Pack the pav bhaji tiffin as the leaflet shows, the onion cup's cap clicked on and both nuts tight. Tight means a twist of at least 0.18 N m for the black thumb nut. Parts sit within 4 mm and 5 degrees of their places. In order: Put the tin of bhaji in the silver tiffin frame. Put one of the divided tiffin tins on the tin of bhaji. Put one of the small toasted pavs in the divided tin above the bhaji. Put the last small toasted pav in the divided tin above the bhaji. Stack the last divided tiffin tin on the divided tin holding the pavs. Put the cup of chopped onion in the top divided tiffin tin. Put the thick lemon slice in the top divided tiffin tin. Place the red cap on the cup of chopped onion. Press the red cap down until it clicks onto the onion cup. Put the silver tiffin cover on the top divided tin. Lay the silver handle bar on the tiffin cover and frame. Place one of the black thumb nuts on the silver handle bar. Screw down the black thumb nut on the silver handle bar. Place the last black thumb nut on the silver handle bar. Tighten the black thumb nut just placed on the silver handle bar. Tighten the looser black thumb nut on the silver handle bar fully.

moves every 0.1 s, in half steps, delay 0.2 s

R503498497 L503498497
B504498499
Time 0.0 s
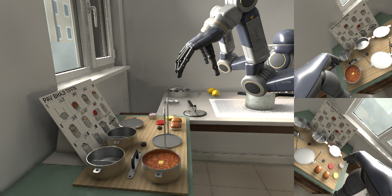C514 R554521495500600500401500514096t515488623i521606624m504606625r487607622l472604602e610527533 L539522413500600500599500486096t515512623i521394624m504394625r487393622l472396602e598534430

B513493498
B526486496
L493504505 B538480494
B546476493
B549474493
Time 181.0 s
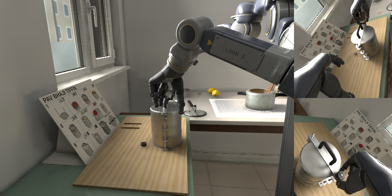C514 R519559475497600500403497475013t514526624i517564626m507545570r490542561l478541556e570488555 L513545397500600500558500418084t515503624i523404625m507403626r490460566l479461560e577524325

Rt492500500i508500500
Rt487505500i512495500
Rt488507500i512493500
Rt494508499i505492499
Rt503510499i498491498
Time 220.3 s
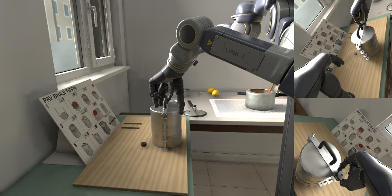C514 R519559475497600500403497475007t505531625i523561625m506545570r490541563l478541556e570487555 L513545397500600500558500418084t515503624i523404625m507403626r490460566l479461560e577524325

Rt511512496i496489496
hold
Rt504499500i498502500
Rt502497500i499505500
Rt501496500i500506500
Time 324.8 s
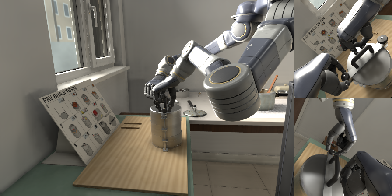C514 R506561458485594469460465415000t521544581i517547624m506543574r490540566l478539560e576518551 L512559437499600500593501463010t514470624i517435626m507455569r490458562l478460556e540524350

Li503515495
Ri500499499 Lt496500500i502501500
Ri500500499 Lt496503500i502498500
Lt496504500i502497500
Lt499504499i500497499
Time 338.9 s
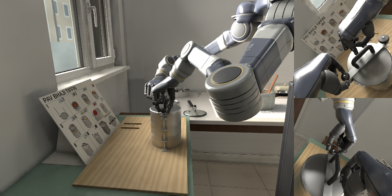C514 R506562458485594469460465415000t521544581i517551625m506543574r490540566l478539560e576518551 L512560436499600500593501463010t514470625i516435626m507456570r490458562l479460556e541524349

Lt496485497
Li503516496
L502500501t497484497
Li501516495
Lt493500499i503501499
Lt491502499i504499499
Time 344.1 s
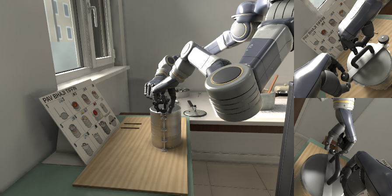C514 R506562458485594469460465415000t521544581i517551625m506543574r490540566l478539560e576518551 L512560436499600500593501463017t516475625i515431626m507456570r490458562l479460556e541524349

Lt500484497i502516497
Lt497487497i502515497
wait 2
Ri500500499
hold
Lt498488497
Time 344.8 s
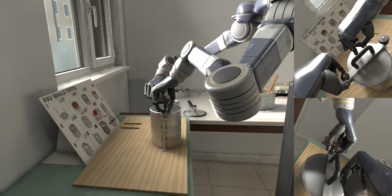C514 R506562458485594469460465415000t521544581i517551625m506543574r490540566l478539560e576518551 L512559436499600500593501463010t515470625i516435626m507456570r490458562l479460556e541524349

hold
Lt497487497i503515496
hold
Lt500489497i502512496
Lt500497498i501505498
Lt499504499i500497499
Lt499505500
Li500497500
hold
Ri500500499
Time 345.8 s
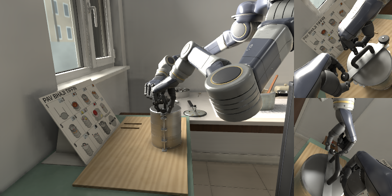C514 R506562458485594469460465415000t521544581i517551625m506543574r490540566l478539560e576518551 L512560436499600500593501463016t515475624i516431625m507456570r490458562l479460556e541524349

hold
Lm500500501
Li499500500m500501504r500500502l500501502
Ll500502503
Lm500500502l500501503
L497500497m499500501r500501501
L495498496
Lm500500501r500501501
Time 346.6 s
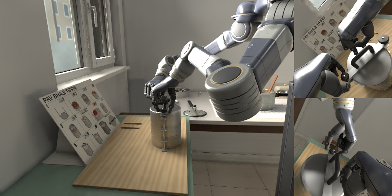C514 R506562458485594469460465415000t521544581i517551625m506543574r490540566l478539560e576518551 L512560436499600500593501463017t515475625i515430625m506456573r490459565l478461559e541524349

hold
hold
Lt500494500i500505500
hold
Li500505500
Lt500500499i500505500
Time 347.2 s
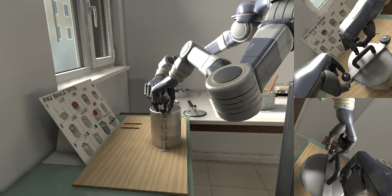C514 R506562458484594469460465415000t521544581i517551625m506543574r490540566l478539560e576518551 L511559436499600500593501463012t515472625i515434626m507456574r490460565l478461560e541524348

Ri500499499 Lt500497499i500504499
Lt501492498i501507498m500500498r500500499l501500498
Lt501488497i501510497m500500497r500500497
Lm500500497l501500497
Ri500500499 Lt501488497i502510497m500500497r500500497
Lm500500497r500500497l501500497
Lm500500497
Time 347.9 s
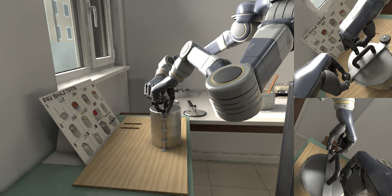C514 R506561458484594469460465415000t521544581i517550625m506543574r490540566l478539560e576518551 L511559436499600500593501463009t515471624i515436625m507456572r491460563l479461558e541524348

Lm500500497r499500497l500500498
Li501511497m500500497l500500498
Lm500500497r500499497l500500498
Ri500501500 Lm500500497r500499498l500499498
hold
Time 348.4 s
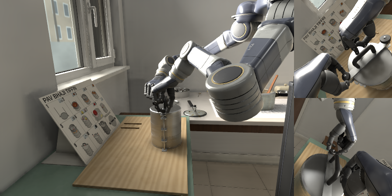C514 R506561458485594469460465415000t521544581i517550625m506543574r490540566l478539560e576518551 L511559436499600500593501463009t515470624i515436625m507456567r490460559l479461554e541524348

Lm500499498r500499499l500499499
hold
hold
Lr499499499l500499499
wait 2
Lt501490497i502510497m500500501r500500501l500500501
Lt500501500i500499500m500500502r500501502l500501502
Lt500505500i500495500m500500503r500501503
Ll501501502
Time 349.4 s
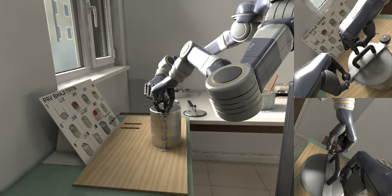C514 R506561458484594469460465415000t521544581i517550625m506543574r490540566l478539560e576518551 L511559436499600500593501463010t515471624i515435625m507455564r490458557l478459552e541524348

Ri500501500 Lm500500502r500500502
Lm500500502r500500502l501500502
hold
Ri500502500 Lt500496500i500504500m500500502
Lt501490498i501510498r500500501l500500501
Lt501485497i502515497
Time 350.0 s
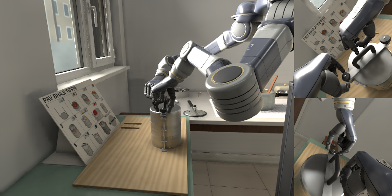C514 R506562458485594469460465415000t521544581i517551625m506543574r490540566l478539560e576518551 L511559436499600500593501463017t515475624i515431625m507455568r490459561l479460555e541524348

Lt498486497i502515497
Lt498486497i502514497m500500501r500500501
Lt498486497i503514496
Lt498486496i504514495
Lt497485496i504515495
Lt496484496i504515495
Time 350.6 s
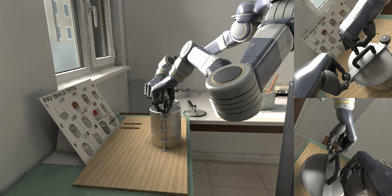C514 R506562458485594469460465415000t521544581i517551625m506543574r490540566l478539560e576518551 L511559436499600500593501463009t513470624i516436626m507455570r490459562l478460556e541524348

Ri499501500 Lt497483497i504516496l501500501
Lt497483497
Lt500485498i501516496
Lt495502501i504503500
Ri499503500 Lt494507501i505500499
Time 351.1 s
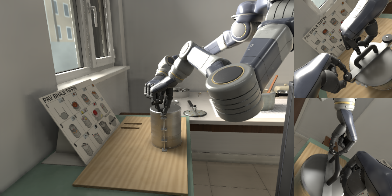C514 R506561458485594469460465415000t521544581i517550625m506543574r490540566l478539560e576518551 L510559435499600499593501464000t506460623i525440626m507455570r490459562l479460557e541524348

Lt493508501i504499499
Lt498507500i501498499
Lt504508500i495495500
Lt511508500i489493500
Lt514507500i487494500
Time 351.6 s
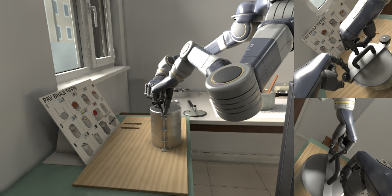C514 R506562458485594469460465415000t521544581i517551625m506543574r490540566l478539560e576518551 L511559436499600500593501463004t498466624i531439625m507455570r490459562l479460557e541524349

Lt511502500i490499500
Lt506495499i495506499
Lt503487497i500513497
Lt502484497i502515497
Lt498486497i502514497
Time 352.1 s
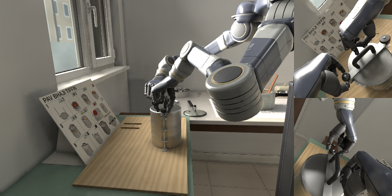C514 R506562458485594469460465415000t521544581i517551625m506543574r490540566l478539560e576518551 L511559436499600500593501463012t514472624i515435625m507455570r490459562l479460557e541524348

hold
Lt498486496i503513496
hold
Lt498485496i504514495
Ri500501500 Lt497484496
Li503514495
Lt497484496i502515495
hold
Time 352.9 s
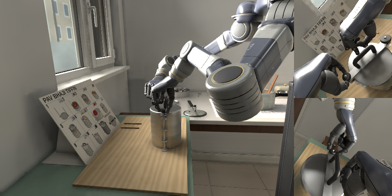C514 R506561458485594469460465415000t521544581i517551625m506543574r490540566l478539560e576518551 L511559435499600500593501463009t512470624i519437625m507455570r490459562l479460557e541524348

Lt501491498i501510497
Lt499500500i503502499
Lt496508501i504496500
Lt497508501i502496500
Lt502508501i498496500
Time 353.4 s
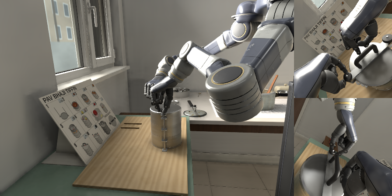C514 R506561458485594469460465415000t521544581i517550625m506543574r490540566l478539560e576518551 L510559435499600499593501464002t506464623i524439625m507455570r490459562l479460557e541524348

Lt507505500i493496500
Lt510504500i491497500
Lt499500500i501500500
Lt501500500i499500500m500501502r500500501
Lt504501500i497499500m499501504r500501503l500501502
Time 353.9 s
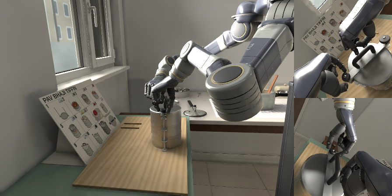C514 R506562458485594469460465415000t521544581i517551625m506543574r490540566l478539560e576518551 L511559436499600500593501463015t510474624i519432625m507455570r490459562l479460557e541524349

L500500500i494499500m499501504r500501503l500501503
Li497498501
Lt501507502i499492502m500500507
Lt500518502i500480502m499490531
Lt500529500i503474500m498462547
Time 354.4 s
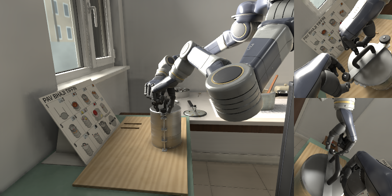C514 R506562458485594469460465415000t521544581i517551625m506543574r490540566l478539560e576518551 L511559436499600500593501463017t515476624i516430626m506457574r490460566l479461559e541524349

Lt501525498i505476497m500441540
Ri500500499 Lt501517498i504487498m501449519
Lt500510498i505491498
Lm501490500
hold
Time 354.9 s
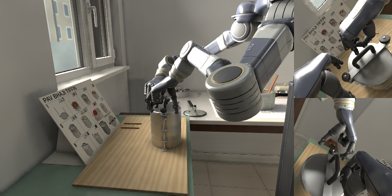C514 R506562458484594469460465415000t521544581i517551625m506543574r490540566l478539560e576518551 L511559436499600500593501463090t515506625i520399625m505403626r490460566l479461560e541524349

hold
L503500503t500489501i501507501m500507500
L506500502501500498500t500484501i500512501m500512500
Ri500500499 Lt500486501i500511501m500511500
Lt500488500i500506499m500511500
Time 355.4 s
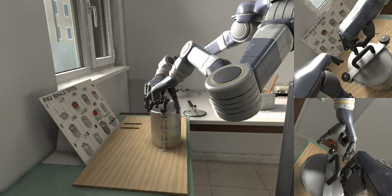C514 R506562458484594469460465415000t521544581i517551625m506543574r490540566l478539560e576518551 L512559436500600500593500463085t515502624i524402627m506401626r490460566l479461560e541524349

Lt500487500i500507499m500512500
Lt500488500i500508499m500512500
Lt500496500i500509500m500512500
Ri500499499 Lt500498500i500510500m500505500
Ri500499499 Lt500498500i500505500m500504500
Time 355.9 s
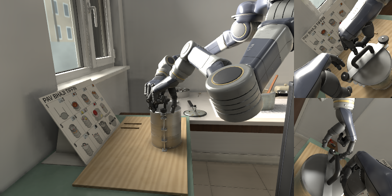C514 R506562458484594469460465415000t521544581i517551625m506543574r490540566l478539560e576518551 L512559436500600500593500463054t515485625i523415625m506417626r490460566l479461560e541524349

Lt500498500i500504500
L502500501t500494499i500503500m500506499l500500499
Lt500498500m500504500l501500500
Lt500496500i500505500m500505500
Lt500497500i500506500m500505500
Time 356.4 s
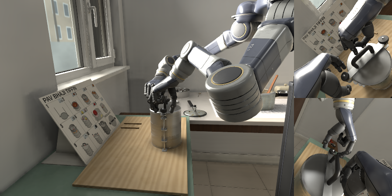C514 R506562458484594469460465415000t521544581i517551625m506543574r490540566l478539560e576518551 L512559436500600500593500463041t515481624i523424626m506426625r490460566l479461559e541524349

Lt500496500i500506500m500505500
Lt500496500i500506500m500505500
Lt500496500i500506500m500505500
Lt500496500i500506500m500505500
Lt500496500i500506500m500505500
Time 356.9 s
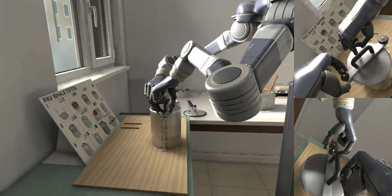C514 R506561458484594469460465415000t521544581i517551625m506543574r490540566l478539560e576518551 L512559436500600500593500463027t515476624i523433626m506433625r490460566l479461559e541524349

Lt500496500i500501500m501500500
L501500498t500495500i500500499m500499499
Lt500498500
Lt501490497i499510497m500508497r500500499l500500499
Lt502479493i498516496m500514496r500500497l500500497
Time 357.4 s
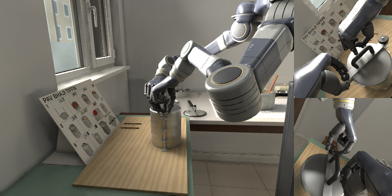C514 R506561458485594469460465415000t521544581i517551625m506543574r490540566l478539560e576518551 L512559436500600500593500463022t515471625i524434626m506434625r490460566l479461559e541524349

Lt503471488i497520494m499517494
Lm499514494r500500497l501500497
Lt502474490i497517494m499512495r500500497l501500498
Lt502480493i498514496m500509497l501500498
L500500500500504500500r500500497l500500498
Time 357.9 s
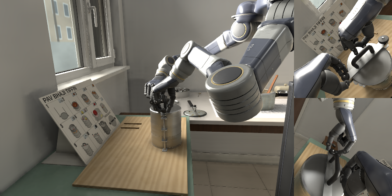C514 R506561458485594469460465415000t521544581i517551625m506543574r490540566l478539560e576518551 L512559436500600500593500463017t515469624i524437626m506438625r490460562l479461556e541524349

Ri500500499 L500500500500512500500m500509496l500500498e502488488
L500500500500518500500r500499497l500500498
L503500500500522500500
L503500500500524500500
L500500500500524500500t501476491i497516494m500510496r500499499l500499499
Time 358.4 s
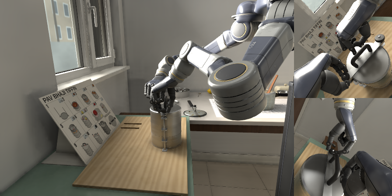C514 R506561458485594469460465415000t521544581i517550625m506543574r490540566l478539560e576518551 L512559436499600500588501452017t516470624i524436626m505439625r490460558l479461553e542522346

L500500500500522500500t501474490i497518494m500511495
Ri500501500 L500500500500522500500t500471488i497519493m500512495r499499499l500499499
L502500501500524500500r499499499l500499499
L502500501500524500500
L502500501500522500500t498471488r500498499l500499499
